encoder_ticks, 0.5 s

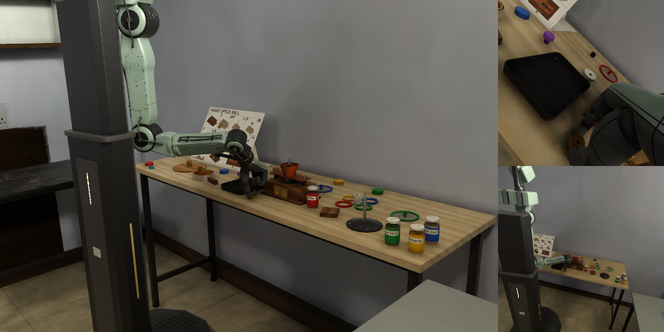R joints 63 -6 101 35 -82 -72, 350 -263 841, 0 0 -100, 99 13 0, 8, tips 19 36 148, 21 75 150, 8 52 85, -13 48 76. Torso joints 775. Base. Camera -937 -1375 1391, 73 64 -25, 65 -76 -3
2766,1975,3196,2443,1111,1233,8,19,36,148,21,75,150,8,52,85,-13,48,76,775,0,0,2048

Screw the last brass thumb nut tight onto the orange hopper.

2767,1976,3215,2442,1095,1243,0,21,51,144,23,61,145,8,52,78,-13,50,70,775,0,0,2048
